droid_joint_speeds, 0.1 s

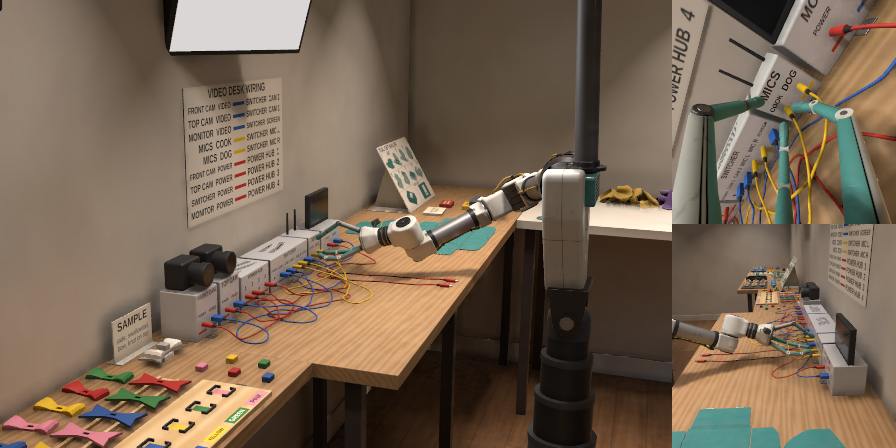R joints 59 63 -87 87 -30 -28 -64, 792 -404 58, 95 -3 -30, -30 1 -95, 41, tips 0 -40 199, 17 10 200, -17 10 199. Torso joints 343. Base. Camera -151 1937 717, 35 -91 -22, -93 -36 0

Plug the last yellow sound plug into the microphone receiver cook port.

[0.78, 0.08, -0.61, 0.75, 1.73, -0.87, -1.06, 0.77, 0.000, 0.000, 0.000, 0.000, 0.000, 0.000, 0.000, 0.000, 0.000, 0.001, 0.000, 0.000, 0.00]
